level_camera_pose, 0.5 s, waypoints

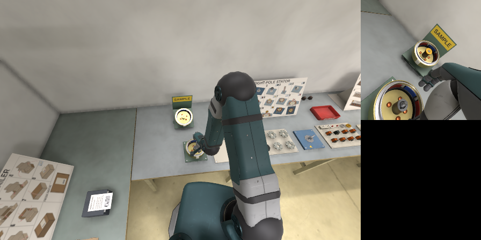R 104 828 396, 0 100 3, -20 -3 98, 75, tips 14 1 124, 21 90 126, 4 90 125. Base. Head 14 55. Camera 1758, 0 82 57, 100 0 0
R526707349500600503480497598075t500500500i500500500m500500500 B500500500 E500500

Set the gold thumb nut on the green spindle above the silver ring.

R526706349500600502480498598086t501494500i502510500m501508500
